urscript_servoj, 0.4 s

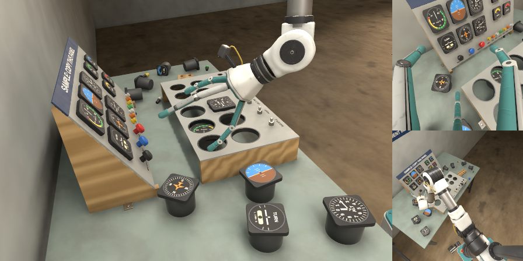R joints 2 128 -76 125 26 -57 -67, 133 -827 1016, -13 -81 -58, -72 48 -51, 175, tips 0 -96 200, 84 48 200, -83 48 200. Torso joints 419. Base. Camera 795 -733 1392, -84 -10 -53, -7 99 -8
servoj([0.0390, 2.2281, -1.3344, 2.1891, 0.4462, -0.9867, -1.1621])
rq_move(0)
set_thumb([0.000, -0.096, 0.200])
set_index([0.084, 0.048, 0.200])
set_middle([-0.083, 0.048, 0.200])
set_torso([0.419])
set_base([0.000, 0.000, 0.0000])

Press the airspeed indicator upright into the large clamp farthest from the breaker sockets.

servoj([0.2104, 2.1967, -1.4020, 2.1916, 0.5683, -1.0512, -0.7790])
set_middle([-0.083, 0.049, 0.199])
